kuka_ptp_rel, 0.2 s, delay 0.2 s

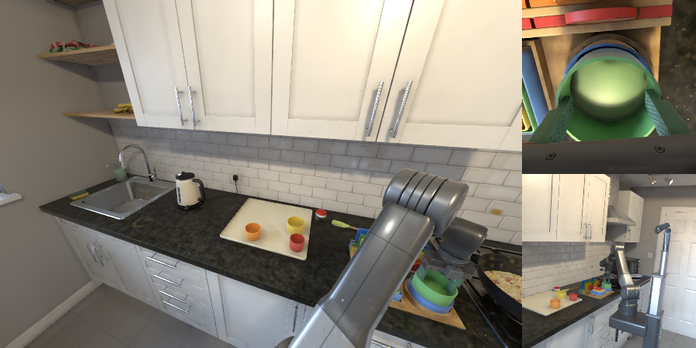R joints 42 50 64 0 66 -38, 473 -454 96, 1 0 -100, -6 -100 0, 79. Torso joints 524. Base. Camera -79 22 691, 88 25 -40, 27 -96 0

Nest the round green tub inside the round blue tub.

PTP_REL {A1 -0.01, A2 1.20, A3 0.57, A4 0.00, A5 -1.78, A6 0.00}
GRIP(81.3)
